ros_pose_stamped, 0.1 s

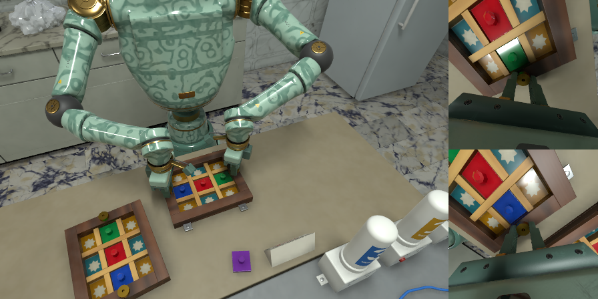R 469 -116 49, 0 0 -100, 95 -31 0, 25. L 437 108 51, -1 0 -100, -85 53 1, 25. Base. Camera 971 -65 761, -65 16 -74, 24 97 1
right_pose: {position: {x: 0.4686, y: -0.1162, z: 0.0494}, orientation: {x: -0.809, y: -0.588, z: 0.000, w: 0.000}}
right_gripper: {position: 0.0251}
left_pose: {position: {x: 0.4369, y: 0.1084, z: 0.0509}, orientation: {x: 0.483, y: -0.876, z: -0.004, w: 0.006}}
left_gripper: {position: 0.0252}
base: {forward: 0.0000, left: 0.0000, turn_left: 0.000}

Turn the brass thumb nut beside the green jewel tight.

right_pose: {position: {x: 0.4690, y: -0.1162, z: 0.0499}, orientation: {x: -0.919, y: -0.395, z: 0.001, w: 0.000}}
right_gripper: {position: 0.0000}
left_pose: {position: {x: 0.4373, y: 0.1084, z: 0.0514}, orientation: {x: 0.278, y: -0.961, z: -0.002, w: 0.002}}
left_gripper: {position: 0.0000}
base: {forward: 0.0000, left: 0.0001, turn_left: 0.000}
